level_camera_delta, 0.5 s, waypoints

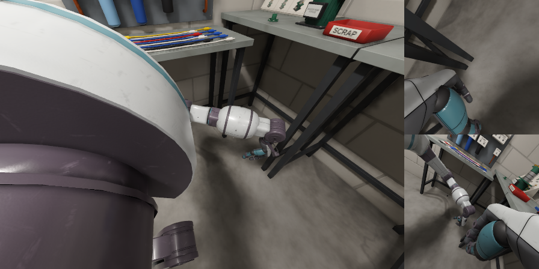R 450 194 39, 0 100 1, -32 -1 95, 0, tips 22 50 153, 33 64 155, 8 63 154. L 273 681 420, -63 77 6, -77 -61 -19, 28, tips 21 -25 153, 22 -91 154, 8 -54 93. Base. Head 80 49. Camera 942, 0 75 66, 100 0 0

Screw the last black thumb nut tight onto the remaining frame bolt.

R500500500t500502499i499499499m500499499 L391583644547473519501t500500500i499500500m500500500 B500500500
